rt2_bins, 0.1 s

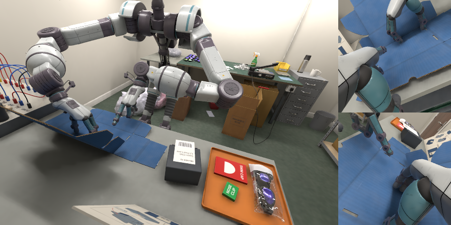R 710 -70 21, 3 3 -100, 5 100 3, 81, tips 21 7 153, 30 108 155, 6 109 155. L 516 42 28, 2 -1 -100, -100 -9 -2, 71, tips 24 -26 133, 38 -180 116, 8 -55 93. Base. Camera 1109 436 491, -82 -25 -51, -34 94 9

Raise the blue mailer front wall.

0 128 128 128 128 128 128 115 128 128 128 128 128 128 128 128 128 129 129 124 128 128 128 103 128 128 128 128 128 128 128 128 128 128 128 128
